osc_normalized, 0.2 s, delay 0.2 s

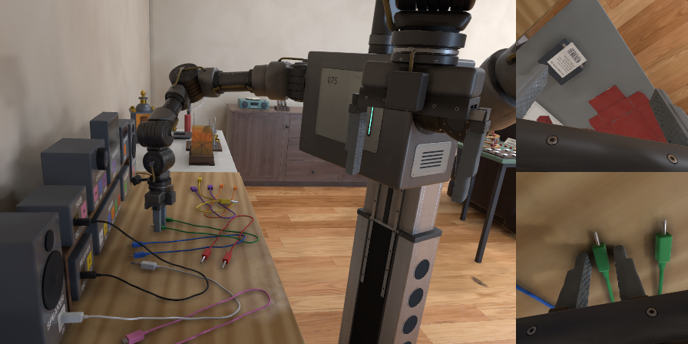R 462 -400 12, 0 0 -100, -63 -78 0, 26. L 414 397 414, 0 0 -100, -34 94 0, 110. Base. Camera 768 669 534, -49 -82 -29, -86 50 6

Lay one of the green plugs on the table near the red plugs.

[0.000, 0.000, 0.000, 0.000, 0.000, 0.000, 1.00, 0.000, 0.000, 0.000, 0.000, 0.000, 0.000, -1.00, 0.000, 0.000, 0.000]
